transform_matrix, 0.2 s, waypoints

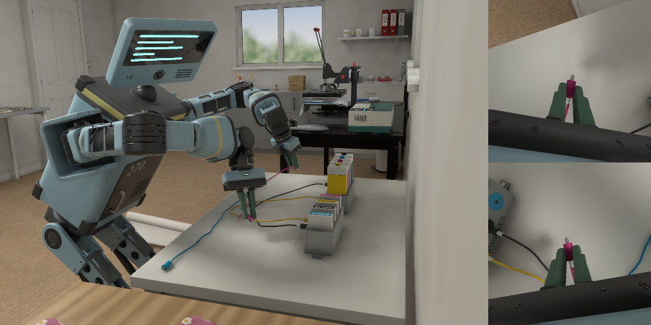R 548 -192 67, 25 -34 -91, -81 -59 0, 12. L 545 345 74, 23 36 -90, 83 -56 0, 12. Camera 929 -1283 493, -33 91 -24, 94 33 -3
right matrix: 0.534 -0.809 0.247 0.548 -0.733 -0.588 -0.343 -0.192 0.422 0.002 -0.907 0.067; gripper: 0.012
left matrix: 0.503 0.832 0.234 0.545 0.751 -0.555 0.357 0.345 0.427 -0.004 -0.904 0.074; gripper: 0.012

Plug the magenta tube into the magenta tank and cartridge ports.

right matrix: 0.677 -0.663 0.318 0.573 -0.601 -0.748 -0.280 -0.168 0.424 -0.001 -0.906 0.078; gripper: 0.000
left matrix: 0.665 0.678 0.312 0.570 0.613 -0.735 0.291 0.300 0.427 -0.002 -0.904 0.082; gripper: 0.000
